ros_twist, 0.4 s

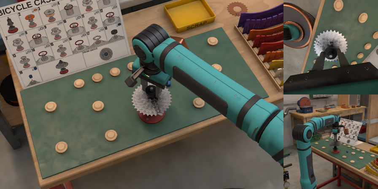R 486 242 141, 0 0 -100, 71 70 0, 39. Camera -157 408 1143, 53 -11 -84, -24 -97 -2

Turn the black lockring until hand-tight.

twist: {linear: {x: 0.000, y: -0.001, z: -0.001}, angular: {x: 0.00, y: 0.00, z: -2.02}}
gripper: {position: 0.029}
